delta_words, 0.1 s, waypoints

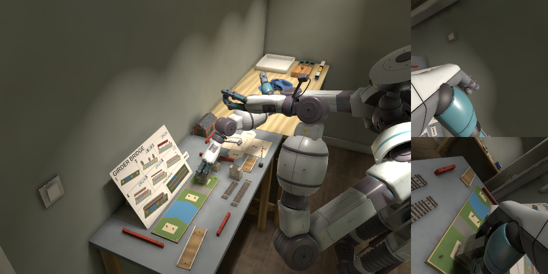R -26 1021 1231, -36 93 4, -42 -12 -90, 37, tips 22 27 153, 30 84 155, 6 85 154. L 124 450 999, -34 -11 93, 90 -31 29, 119, tips 21 14 152, 30 -130 154, 6 -130 154. Camera 1939, -1 55 84, 100 2 0

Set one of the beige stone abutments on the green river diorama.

R right 2 down 10 near 2 close 14t501517497i500489497m500494499 L right 1 up 1 near 1 tipaway 0t500500500
